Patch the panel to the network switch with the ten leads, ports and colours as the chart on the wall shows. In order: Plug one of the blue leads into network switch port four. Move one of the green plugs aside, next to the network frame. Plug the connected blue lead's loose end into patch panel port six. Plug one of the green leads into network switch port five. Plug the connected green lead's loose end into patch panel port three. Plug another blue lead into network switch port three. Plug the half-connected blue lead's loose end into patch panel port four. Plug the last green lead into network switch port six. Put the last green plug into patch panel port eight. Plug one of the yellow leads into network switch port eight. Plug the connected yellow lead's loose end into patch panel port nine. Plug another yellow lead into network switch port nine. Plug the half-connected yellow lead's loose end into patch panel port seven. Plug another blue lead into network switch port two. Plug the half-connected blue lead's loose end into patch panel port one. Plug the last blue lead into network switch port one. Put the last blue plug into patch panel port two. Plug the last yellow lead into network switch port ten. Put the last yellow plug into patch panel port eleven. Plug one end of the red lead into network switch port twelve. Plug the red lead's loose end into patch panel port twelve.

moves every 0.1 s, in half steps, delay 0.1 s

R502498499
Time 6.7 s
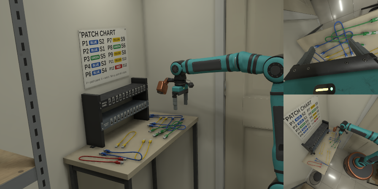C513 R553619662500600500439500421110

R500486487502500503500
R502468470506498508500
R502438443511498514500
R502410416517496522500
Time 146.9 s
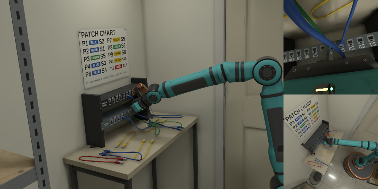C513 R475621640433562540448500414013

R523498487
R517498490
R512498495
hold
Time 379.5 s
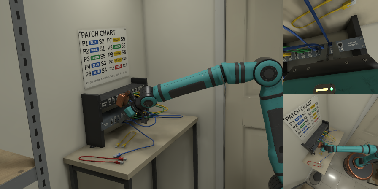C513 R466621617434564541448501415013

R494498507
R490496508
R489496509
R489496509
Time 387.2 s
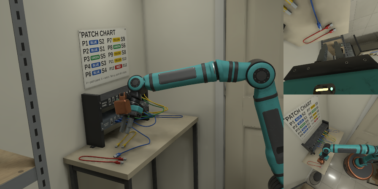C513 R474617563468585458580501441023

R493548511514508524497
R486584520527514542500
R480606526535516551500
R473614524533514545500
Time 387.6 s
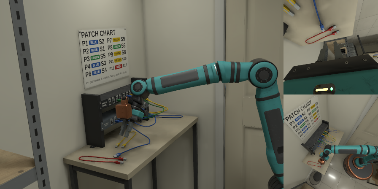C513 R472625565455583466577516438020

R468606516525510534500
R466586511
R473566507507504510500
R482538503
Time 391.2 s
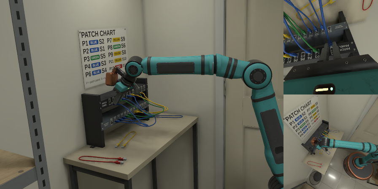C513 R462593610451582530448500414013

R493496508
R491496509
R489498509
R489498509
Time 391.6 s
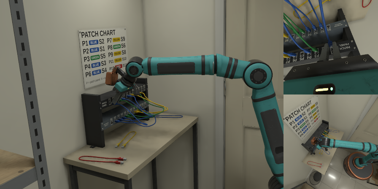C513 R461593611448580529448498414013

R491496509
R491496509501500502500
hold
R495496504
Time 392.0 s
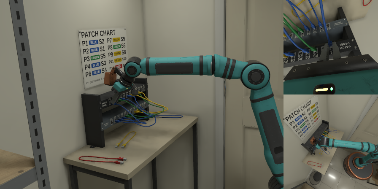C513 R459593612449581529448498414013

hold
hold
R494498505
R489498509
R485498511
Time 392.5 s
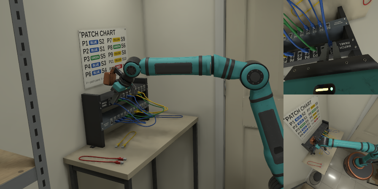C513 R458593612449581529448498415013

R483500512
hold
hold
R497500503
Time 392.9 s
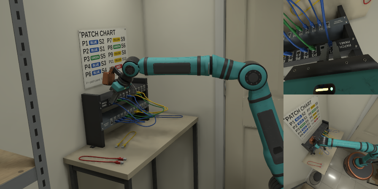C513 R457592613449581529448498414013

R501500502
R504500500
R506500499
hold
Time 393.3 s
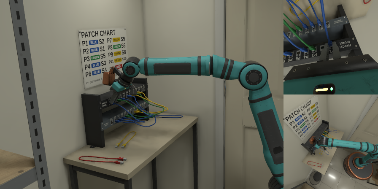C513 R457593613448580529448498414013

R506500499
hold
hold
R504496500500500500500
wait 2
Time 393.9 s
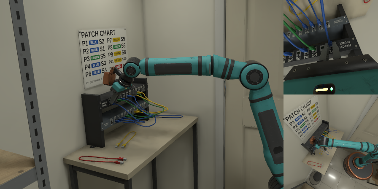C513 R457593613447580530448498414013

hold
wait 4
R504496500500500500510
hold
hold
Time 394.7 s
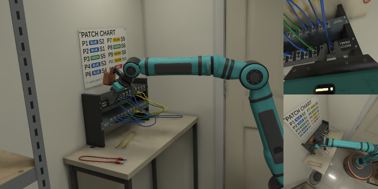C513 R458592613447580530448498414023

hold
R505494498
R518478492
R536460493
R564446516
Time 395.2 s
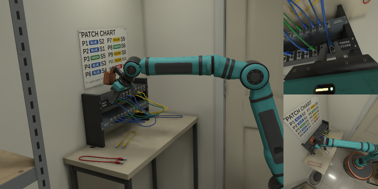C513 R459590612448580530448498414023

R587446549502498504500
R603460590504496505500
R609476618505494507500
R610488636506494508500
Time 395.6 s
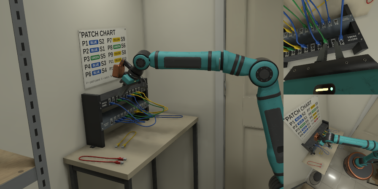C513 R473584623445578530450498413023

R612492644506494508500
R613492647506494509500
R613494647505494509500
R612494646507494508500
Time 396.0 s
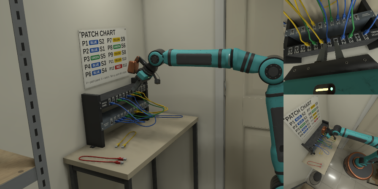C513 R490583646441575530454498411023

R612494647507494508500
R614494647507494508500
R614494648507496508500
R612496647505496509500
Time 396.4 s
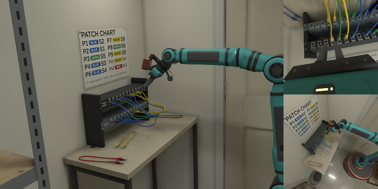C513 R508583669436571530457499410023

R610496646507496508500
R607504648507494508500
R597518647507494509500
R568550643505494509500
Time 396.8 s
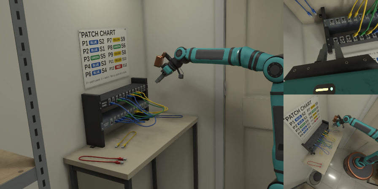C513 R524583692432567529460499408023

R534584632504496507500
R492618609
R461638585
R439650564
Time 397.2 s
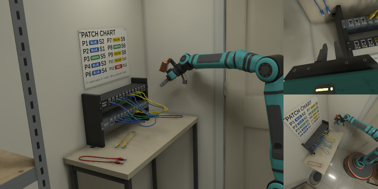C513 R526599711429564529462499408023

R432652551
R437650539
R451644528
R471620515
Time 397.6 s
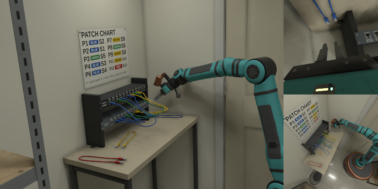C513 R516623719429564529462499408023

R487592505
R496554501
R500528498
hold
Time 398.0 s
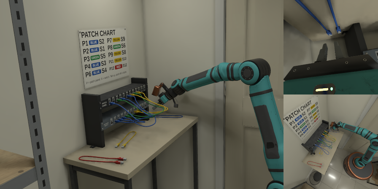C513 R514635720429564529462500408023

hold
hold
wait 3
R499496494
hold
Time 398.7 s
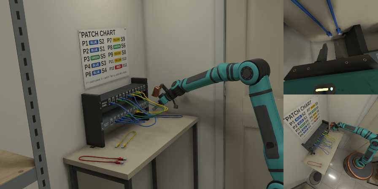C513 R514636720429564529462500408023

hold
hold
R498500499
R492510502
R483524506
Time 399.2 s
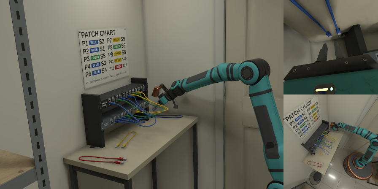C513 R514636719429564529462500408023

R480538509
R480544509
R485542506502500501500
R492536502
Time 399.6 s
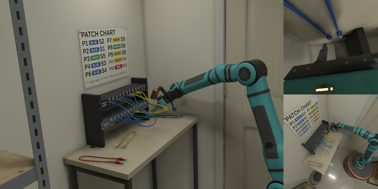C513 R511642721429564529462500408023

R498524499
R500512498500500500500
hold
hold
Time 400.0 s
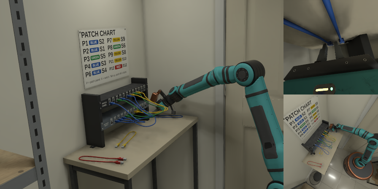C513 R510646721429564530462500408023

R501496498500500500477
hold
hold
hold
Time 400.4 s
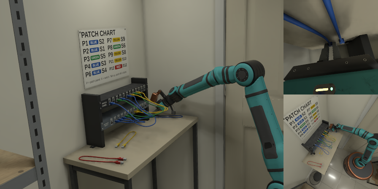C513 R510646721429564529462500408013

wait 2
R500472498
R500442498
R500406498
R501378496500502500500
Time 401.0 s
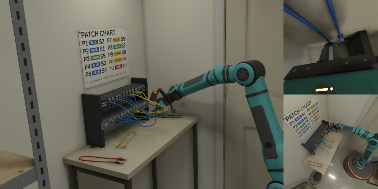C513 R510640721429564529462500408013

R501352498
R501334496500504500500
R509320494502506501500
R519316487502508501500
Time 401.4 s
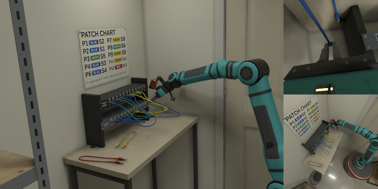C513 R510616721429564531460500408013

R541320473502508501500
R562328461501508502500
R583342448
R599354438500506500500
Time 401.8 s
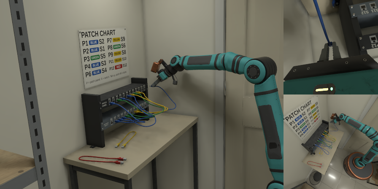C513 R518589716430563534456500410013

R607362433500506500500
R612366428500506500500
R607368420500506500500
R595370410500506500500
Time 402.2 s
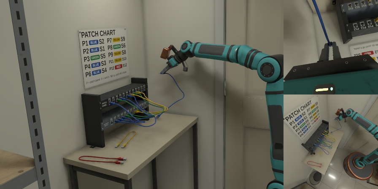C513 R535568706431563536454500411013

R569380391500506500500
R536392371500506500500
R496414357500506500500
R463434350
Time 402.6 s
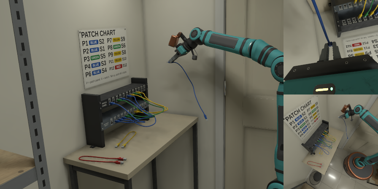C513 R543550687432563538450500413013

R437454348500504500500
R423468349
R417476348500502500500
R415480349
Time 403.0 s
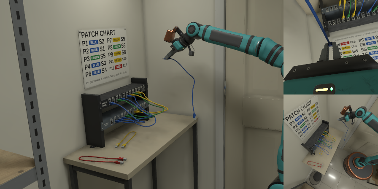C513 R532545664433563540448500414013

R411486348
R411488348
R411494348
R413496350
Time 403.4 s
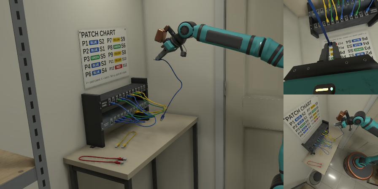C513 R517543641434563541448501415013

R413496350
R413496350
R411498350
R410500351500500500500
